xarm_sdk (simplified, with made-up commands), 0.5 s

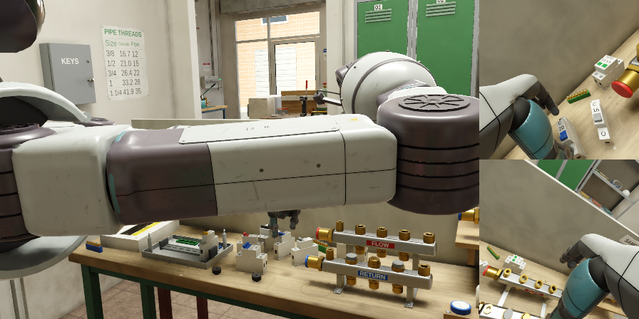R 811 -331 1183, 0 -1 -100, 100 0 0, 119, tips 21 -14 152, 30 130 154, 6 130 155. L 866 -30 970, 0 0 -100, -100 7 0, 41, tips 22 -16 153, 22 -100 155, 9 -54 93. Base. Camera -168 -745 1421, 75 64 -19, 64 -77 -5
right.set_servo_cartesian([811.3, -330.7, 1182.6, 179.9, 0.5, 90.1])
right.set_gripper_position(850)
right.move_thumb(21.3, -13.6, 151.9)
right.move_index(29.9, 129.6, 153.6)
right.move_middle(5.8, 130.3, 154.5)
left.set_servo_cartesian([865.7, -30.4, 970.1, 179.9, -0.1, -94.3])
left.set_gripper_position(290)
left.move_thumb(21.7, -16.0, 153.3)
left.move_index(21.8, -99.6, 154.5)
left.move_middle(8.6, -54.3, 92.9)
base.move(0.0, 0.0, 0.0)

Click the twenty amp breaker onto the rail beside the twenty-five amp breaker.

right.set_servo_cartesian([811.3, -330.9, 1182.5, 179.9, 0.5, 90.1])
right.move_thumb(21.2, -13.5, 151.9)
right.move_index(30.0, 129.5, 153.6)
right.move_middle(5.7, 130.2, 154.5)
left.set_servo_cartesian([866.0, -30.6, 952.4, 180.3, -0.5, -94.3])
left.set_gripper_position(209)
left.move_thumb(21.7, -23.4, 153.3)
left.move_index(21.8, -90.0, 154.6)
left.move_middle(8.6, -54.3, 93.0)
